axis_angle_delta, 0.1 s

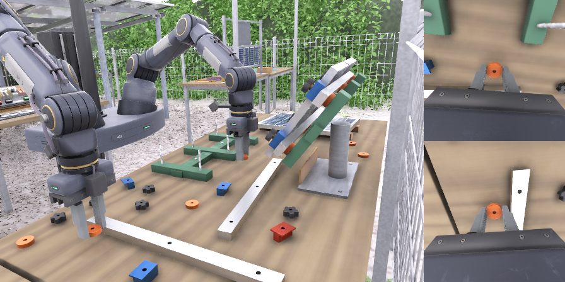R 507 -479 43, 0 0 -100, -1 100 0, 30. L 608 -4 49, 0 0 -100, -1 100 0, 31. Base. Camera 990 -816 362, -49 82 -29, 86 50 -5

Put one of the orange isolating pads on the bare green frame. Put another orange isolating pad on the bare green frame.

right position: 0.3 5.6 1.9; rotation: 0.78 0.61 0.14 0.1; gripper: 0.0
left position: -2.7 5.2 2.3; rotation: -0.02 1.00 0.02 0.3; gripper: 0.0
base: 0.0 0.0 0.0
